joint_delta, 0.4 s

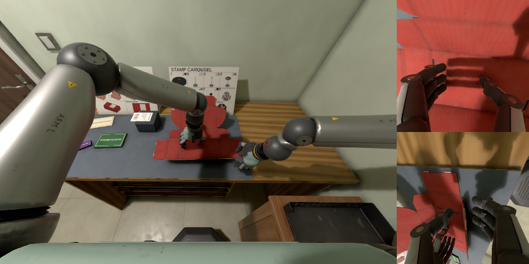R joints 109 58 -125 137 -50 -25 -25, 459 -191 71, 40 21 -89, -91 -3 -41, 36, tips 0 -28 145, 23 26 146, 0 26 146, -23 26 147. L joints 108 2 -129 88 -57 11 -92, 566 34 35, 13 9 -99, 4 -100 -9, 63, tips 0 41 145, 23 -40 147, 0 -40 147, -23 -40 146. Torso joints 737. Base. Head 0 48. Camera 135 -2 612, 67 0 -75, 0 -100 0

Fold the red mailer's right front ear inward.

R463464508424528528468500t500500500i500501501m500501501r500500500 L482494492484508492495501t500500500i500500500m500500500r500500500 B500500500
